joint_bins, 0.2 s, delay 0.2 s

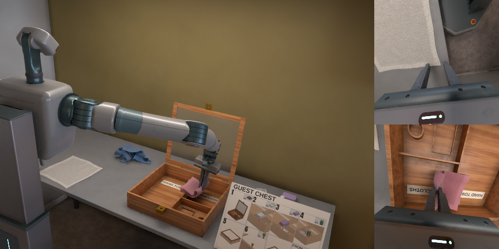R joints 74 70 -107 78 -80 57 7, 525 -592 87, 0 13 -99, 7 99 13, 8. L joints 68 69 -123 134 37 -60 -16, 315 350 54, 6 -1 -100, -99 16 -6, 44. Torso joints 844. Base. Camera -888 -1053 1064, 86 35 -39, 40 -92 6

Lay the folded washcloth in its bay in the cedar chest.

119 124 132 108 139 128 109 8 128 128 128 128 128 128 128 88 128 128 128 128
